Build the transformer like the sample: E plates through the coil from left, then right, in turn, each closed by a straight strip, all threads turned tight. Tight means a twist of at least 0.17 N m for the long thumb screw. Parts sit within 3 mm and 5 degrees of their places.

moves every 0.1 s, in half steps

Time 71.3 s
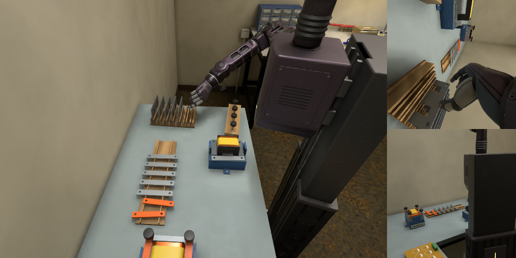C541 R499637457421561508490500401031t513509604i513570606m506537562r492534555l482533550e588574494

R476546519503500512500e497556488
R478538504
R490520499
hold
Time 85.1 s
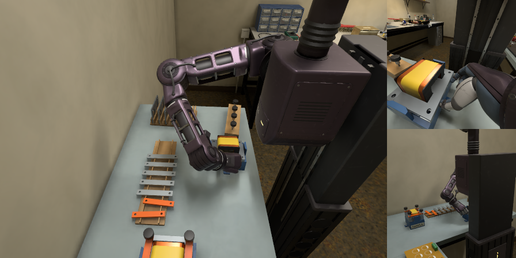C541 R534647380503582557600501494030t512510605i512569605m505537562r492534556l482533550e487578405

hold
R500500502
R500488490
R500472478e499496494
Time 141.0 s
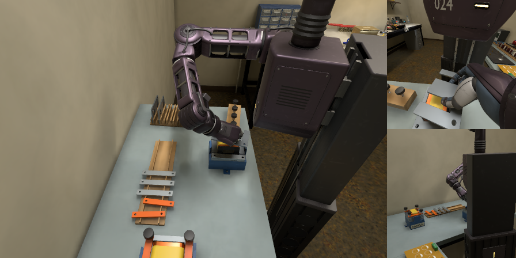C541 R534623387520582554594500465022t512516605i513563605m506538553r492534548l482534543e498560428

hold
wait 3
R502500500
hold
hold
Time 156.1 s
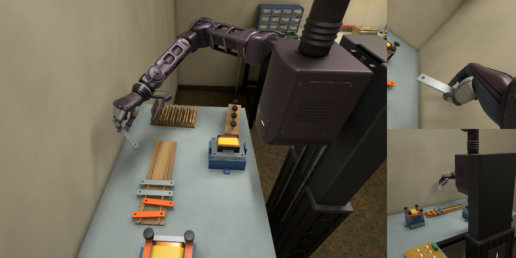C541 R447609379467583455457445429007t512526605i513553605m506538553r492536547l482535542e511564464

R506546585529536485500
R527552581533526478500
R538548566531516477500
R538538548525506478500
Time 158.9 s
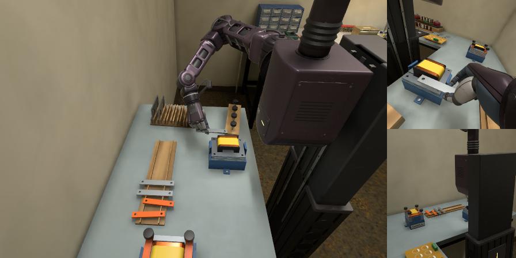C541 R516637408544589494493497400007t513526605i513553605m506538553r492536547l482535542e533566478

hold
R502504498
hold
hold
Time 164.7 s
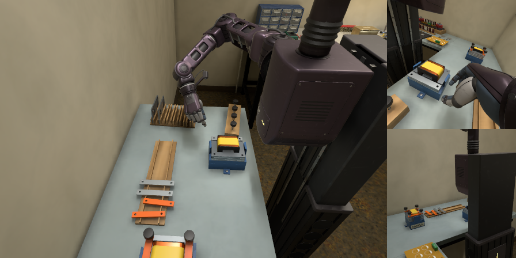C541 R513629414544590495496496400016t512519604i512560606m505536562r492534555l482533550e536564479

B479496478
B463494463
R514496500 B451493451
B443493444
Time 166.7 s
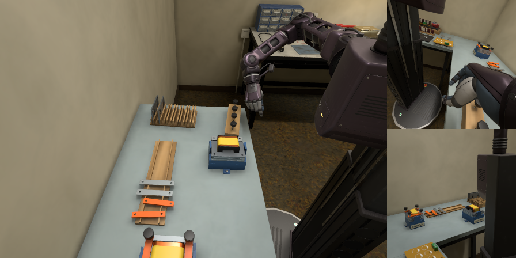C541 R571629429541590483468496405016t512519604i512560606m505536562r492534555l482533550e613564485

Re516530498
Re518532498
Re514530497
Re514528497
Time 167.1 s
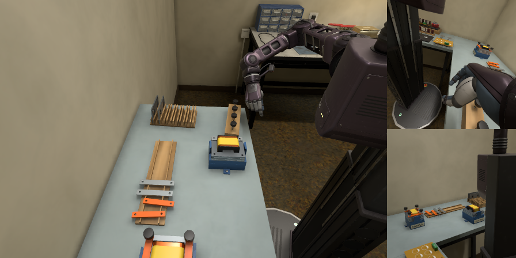C541 R571629430541590483468496405016t512519604i512560606m505536562r492534555l482533550e616571484

Re514528497
Re514532495
Re512530495
Re509530493
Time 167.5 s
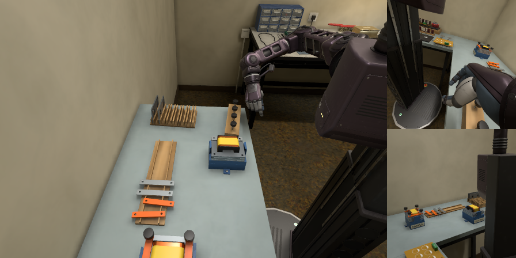C541 R572629430541590483468496405016t512519604i512560606m505536562r492534555l482533550e618576483

R492500501500508498500t500490500i500509500
R475502509500522496500e510514497
R453504515497540494500
R436506523495556492500
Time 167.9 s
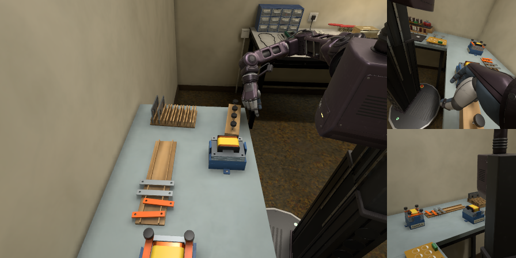C541 R567629431540588476455497411029t512511605i512568606m505536562r492534555l482533550e619580483

R426506526495566490500
R424504528493568491500
R424504528491570493500
R426506528491570493500
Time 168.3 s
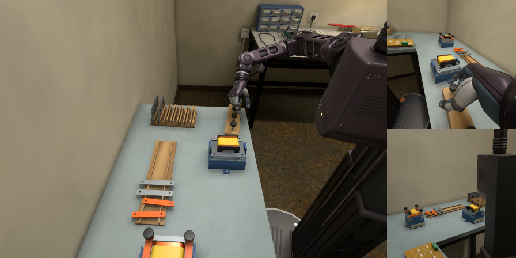C541 R552630436531584456420497439030t512510604i512569606m505536562r492534555l482533550e619581482

R426506528491570495500
R426506526491570495500
R426506526490570497500
R428506525490570499500
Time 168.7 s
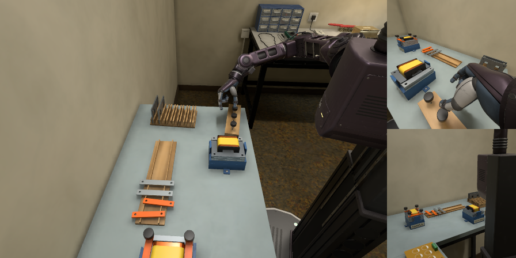C541 R537631441509580441402498483030t512510604i512569606m505536562r492534555l482533550e619582482

R430506525490570499500e488496501
R432506521490566501500
R434504519490564503500
R435504515490562505500e486546485
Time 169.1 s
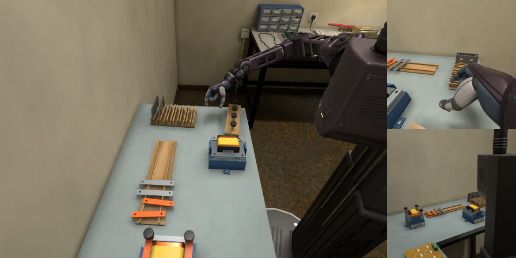C541 R523633446481576437404499528030t512510604i512569606m505536562r492534555l482533550e616582482

R433504517490564505500e489578473
R432506519491568507500
R426504522491572509500
R426504522491572509500
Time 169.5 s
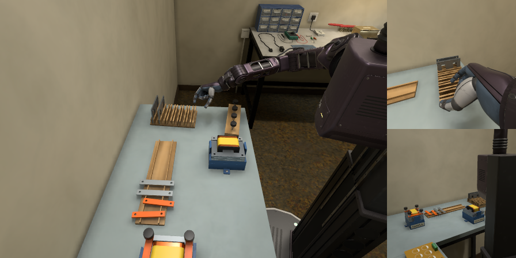C541 R508634451453570447425499566030t512510604i512569606m505536562r492534555l482533550e612599475

R426506522493572511500
R426506520495572511500
R425506518495572511500
R425504516497572512500e405554401
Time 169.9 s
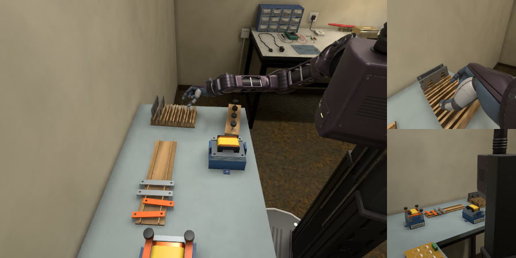C541 R493635456429564472464500593030t512510604i512569606m505536562r492534555l482533550e599616459

R423506516497572512500e397534400
R429512511499562512500e400514408
R437524508501548508500e411500421
R450536505503530506500e434492442
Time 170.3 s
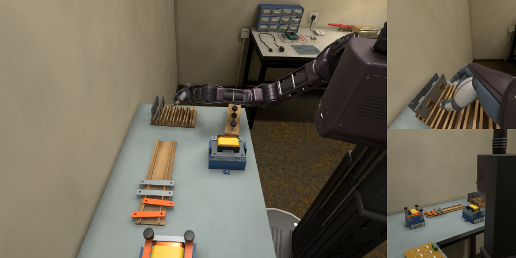C541 R479638461419558503504501600030t512510604i512569606m505536562r492534555l482533550e580620442

R464542502502514502500
R480530498
hold
hold
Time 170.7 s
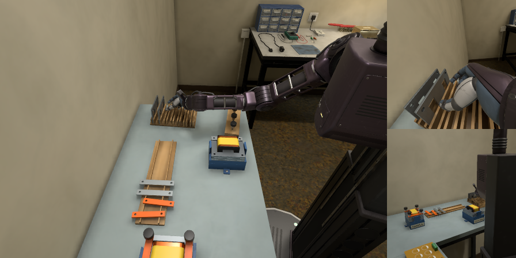C541 R474644461419558508510500599030t512510604i512569606m505536562r492534555l482533550e574619437

R502498496
hold
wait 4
R500496498
hold
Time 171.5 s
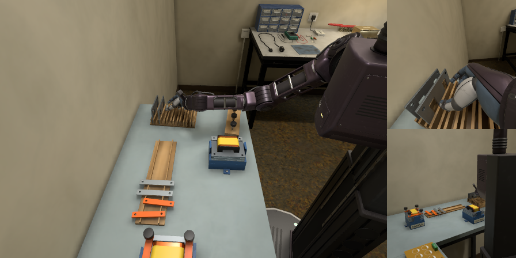C541 R474644461419558508510500599030t512510604i512569606m505536562r492534555l482533550e574619437

hold
hold
R484508500
R466520501500500502500
R460524502
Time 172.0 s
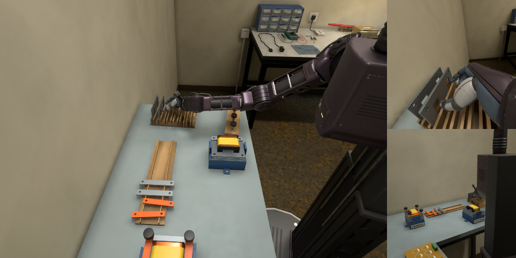C541 R469647462418557508510500599030t512510604i512569606m505536562r492534555l482533550e571617435

R468522501
R482512500
hold
hold
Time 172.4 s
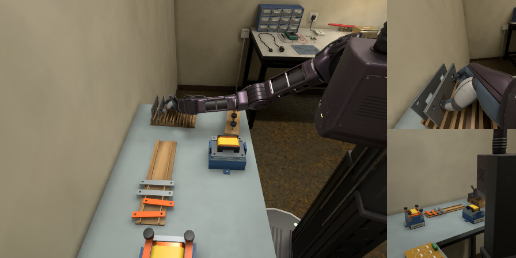C541 R466649462418557508510500599030t512510604i512569606m505536562r492534555l482533550e566614432

hold
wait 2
Rt500506500i500496500
R502500498502502500500
Ri500495500
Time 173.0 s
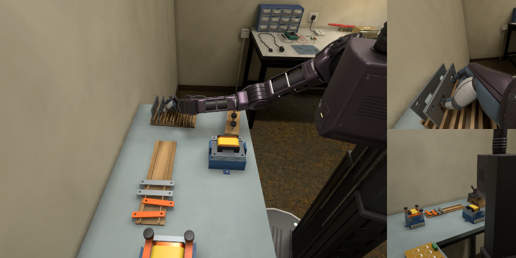C541 R466649462419557509511500599024t513514605i512566606m505536562r492534555l482533550e566614432

Rt500499500i500494500
Rt500499500i500498500
Rt500506499i501493498m500500499
Rt501514498i502488498m500500497r500500498l501500498
R500494498t501517497i502485497
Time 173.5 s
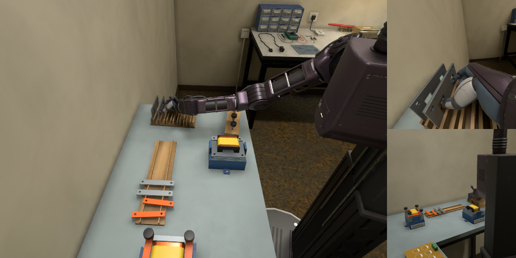C541 R466649462419557510511499599023t513514604i513563605m505536562r492534555l482533550e565614432

R502476498m500500497r500500497l501500498
R502454498t501516497i501484497m500500497l500500498
R502430498r500500498l500500498
R502410496t503516497m500500497r500500498l500500498
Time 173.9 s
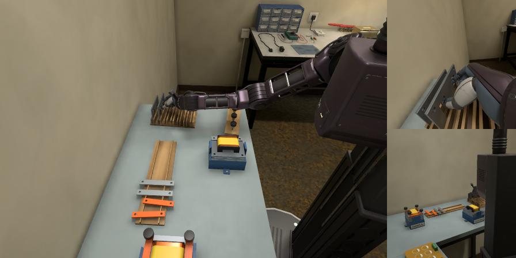C541 R466644462419557510511500599022t511515604i512562606m505537558r492534552l482533547e567614433

R502398498e499486526
R502394496m500500498r500500498l500501498e495480527
R500408498m500500498r500500498
R500428496
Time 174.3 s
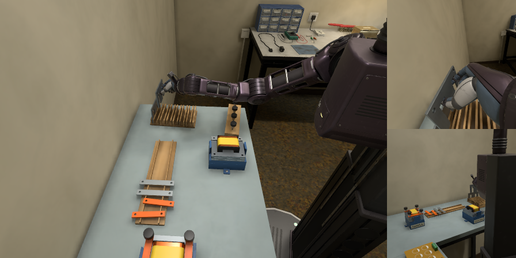C541 R466625462419557510511499599022t512515604i512562606m505537555r492534550l482534545e566611438

R502458496m500501498r500501498l500501498
hold
hold
hold
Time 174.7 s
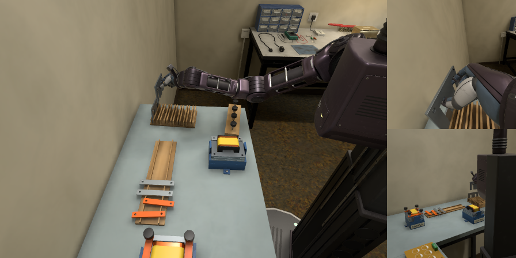C541 R466618462419557510511499599022t512515604i512562606m505538553r492535548l482535543e565610438

R519498490500484500500r499501499
R538498478500466500500
R561498470500446500500e589530567
R572496460500436500500e603518580
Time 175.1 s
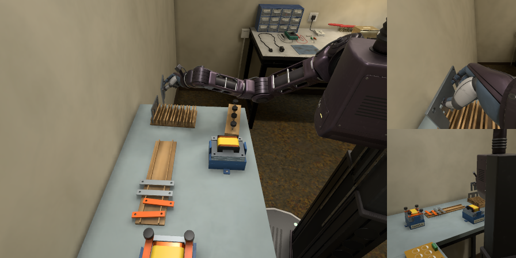C541 R470618459418557498497500600022t512515604i512562606m505538553r491535547l482535543e575614445

R576496456500430500500e605502586
R576498452500426500500e601484586
R576498452500426500500e595464585
R576498452500426500500e585446582
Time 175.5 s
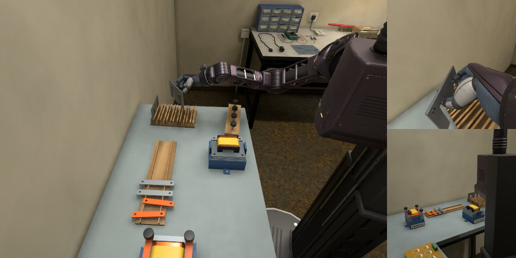C541 R485618450428558461452499588022t512515604i512562606m505538553r491535547l482535543e594612461

R574496452500428500500e570432575
R570498455498432500500e555424567
R557496466498444500500e537432550
R542496476498458500500e522448534
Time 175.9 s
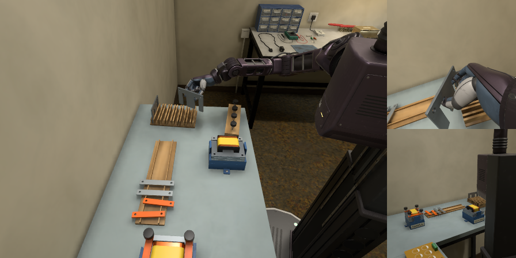C541 R501618440456558431415500553022t512515604i512562606m505538553r491535547l482535543e605599474

R523496486500476500500e510470519
hold
hold
hold
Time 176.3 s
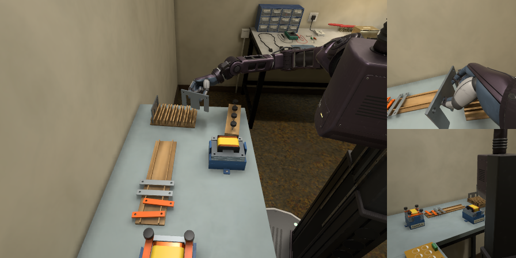C541 R504618438464558427410500544022t512515604i512562606m505538553r491535547l482535543e606596476

B503499504
B512495517
B525490536
B537487552
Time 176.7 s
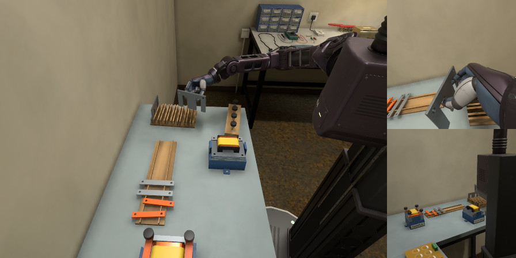C541 R498617435467558425408499540022t512515604i512562606m505538553r491535547l482535543e597596479

B545484563
B547484566
B544485562
R506494495500500500500 B536487551
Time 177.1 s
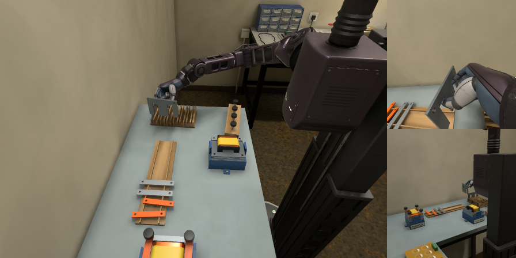C541 R472618426480558421403500525022t512515604i512562606m505538553r491535547l482535543e561596485

B525491535
B511496516
hold
hold
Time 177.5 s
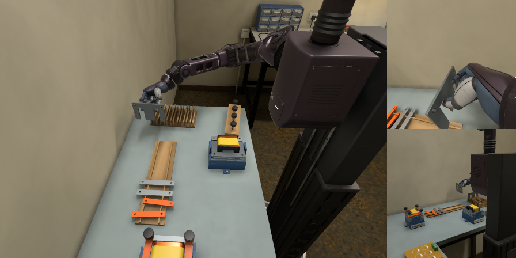C541 R461618419487558419401500516022t512515604i512562606m505538553r491535547l482535543e548595486

hold
hold
hold
hold
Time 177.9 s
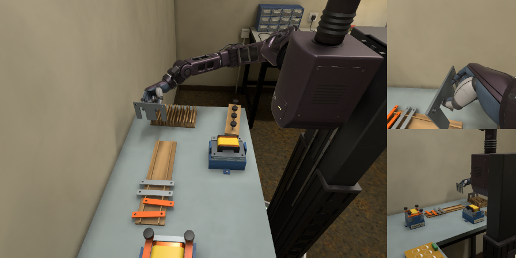C541 R461618419487557419401500516022t512515604i512562606m505538553r491535547l482535543e548596485

hold
hold
R515498499508484500500
R525502499516466499500
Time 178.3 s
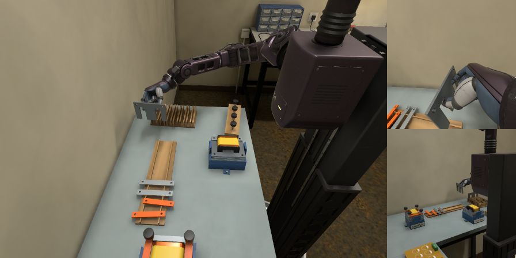C541 R462618419489559420401500513022t512515604i512562606m505538553r491535547l482535543e548595486

R536502501524450501500
R543502500530440502500
R547500497531436506500
R548500495531434508500
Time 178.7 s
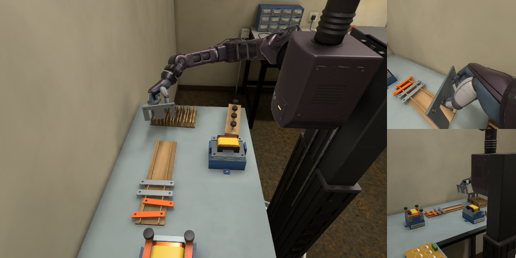C541 R471619420516573433403500476022t512515604i512562606m505538553r491535547l482535543e545590487

R550502495528434512500
R549504497528434516500
R551504498527436519500
R552504496524436521500
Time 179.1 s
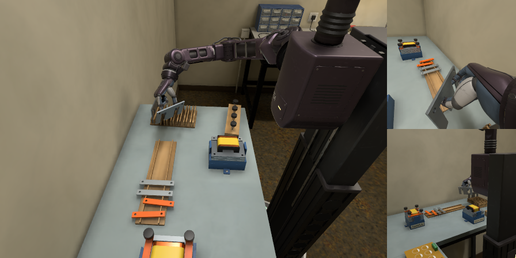C541 R481621420532586460423499437022t512515604i512562606m505538553r491535547l482535543e542589485

R552502496522436523500
R554504496520434524500
R553504498517436526500t501516497i503485496r500501500e498480508
R556504497513436527500e503468515
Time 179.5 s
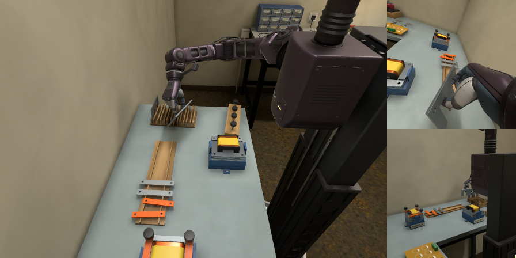C541 R491623421529595486458500409022t513515604i512562606m505538553r491536547l482535543e541587485

R555504499508436530500e507468516
R555504499506436530500e512484512
R557506501502436531500e517482516
R557506501498436530500e519482516
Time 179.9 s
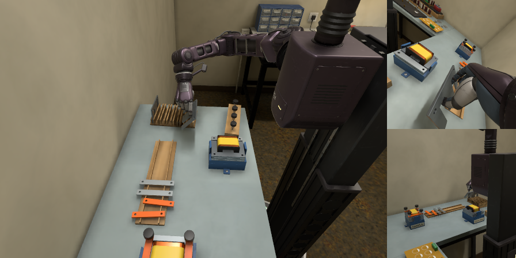C541 R501624422511599500500500400022t513515604i513562605m505538553r491536547l482535543e543583488

R556504503496436530500e523484517
R556506503492436529500
R555506502490436529500
R555506502487436526500
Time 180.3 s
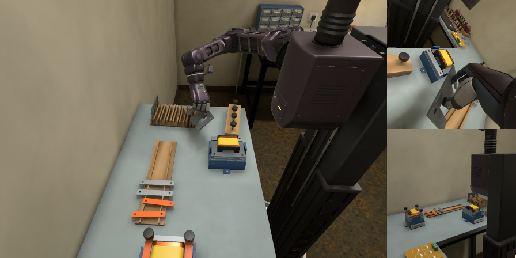C541 R511626422491600496543500410022t513515604i513562605m505538553r491536547l482535543e548581491

R554506504483436525500
R554508506481436523500
R554508506477436522500
R552508506476436520500
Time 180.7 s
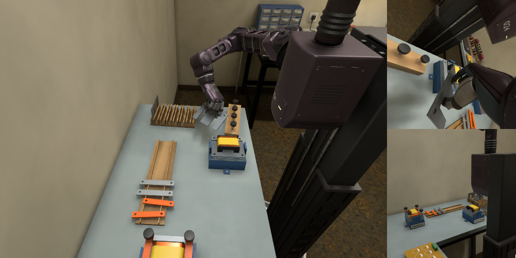C541 R522627423481595477577500436022t513515605i513562605m505538553r491536547l482535543e554580494

R552508506473436515500e520486510
R547508507473436513500e511480508
R546508507473438511500e501478504
R540514502474444507500e492484500
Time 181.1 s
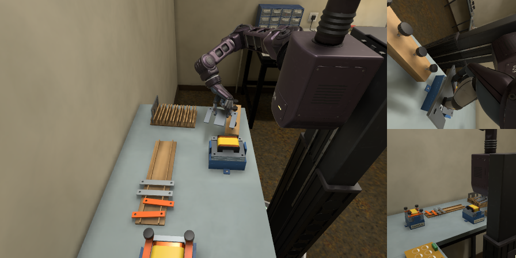C541 R530629424486588455595500470022t513515605i513562605m505538553r491536547l482535543e557578495

R527532485481460502500e477500493
R514548470490476500500
R504552458496490501500
R500544457
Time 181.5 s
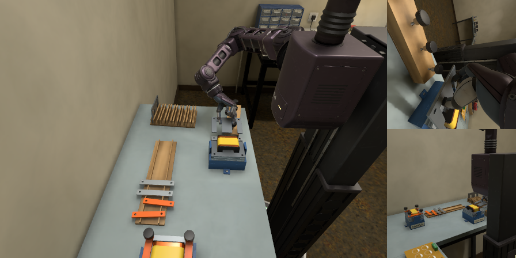C541 R536637419497582443600500495022t513515605i513562605m505538553r491536547l482535543e551581493

R500526469
hold
hold
hold
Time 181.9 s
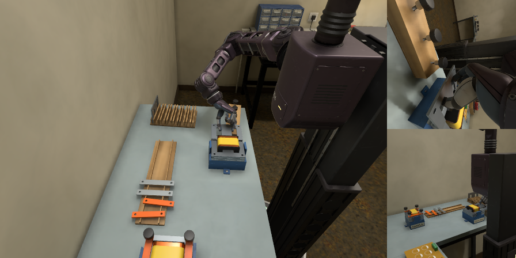C541 R536641416497582442600500494022t513515605i513562605m505538553r491536547l482535543e549584491

R500498498
hold
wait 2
R502500502490500500500
R501502506480500500500
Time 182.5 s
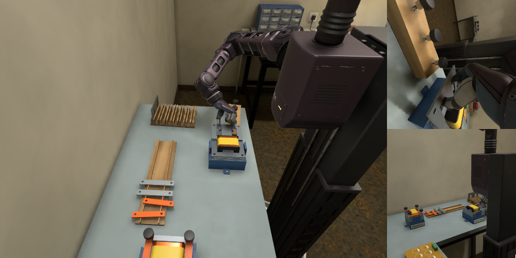C541 R536641416497581441600500494022t513515605i513562605m505538553r491536547l482535543e549584491

R500502498482500500500
R501502486488500500500
R499500471
R499498463
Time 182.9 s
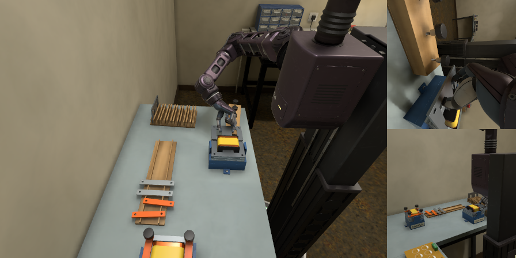C541 R536641414497574433600499494022t513515605i513562605m505538553r491536547l482535543e550585491

R498498459
R499500461t501512498i500489498
R499500473t500504500i500496500
Rt500499500i500501500
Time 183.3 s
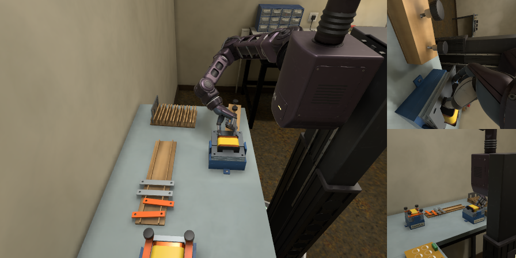C541 R535641407497574433600499494023t513514605i513562605m505538553r491536547l482535543e546588488

R501500496t500497500i501503500
Rt500495500i500504500
Ri500504500
R501498496502500500500m500500501r500499501l500499501
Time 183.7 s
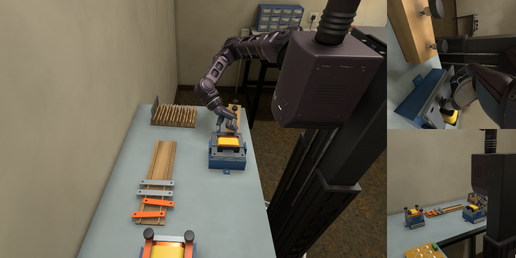C541 R535641407497574433600499494029t513510605i513567606m505538553r491536547l482535543e546588488

R500486492515500499500
R498474491525500499500m500499503r500499502l500499502
R498474508520500500500t500501500m500500505r500499503l500499503
R502484531m500500505
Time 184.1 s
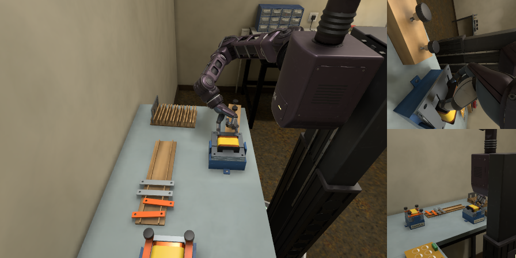C541 R535638407497582442600500494030t513509605i513568606m505537556r492535549l481534545e543587487

R506496552502500500500m500500505r500499505l501499504
R507504560m500499504
R503516547r500500504l501500503
R501524527t499500500i499501500
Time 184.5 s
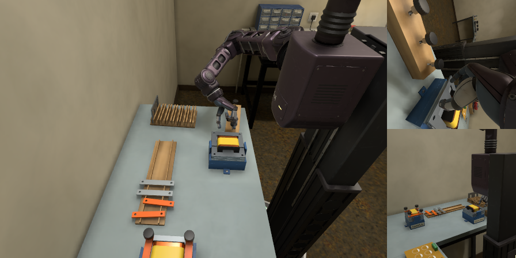C541 R536638417497582443600500494029t513510605i513568606m505536561r492534554l482533549e550583492

R500526502l500500501e498502500
R499522485
R499512473
R498504469
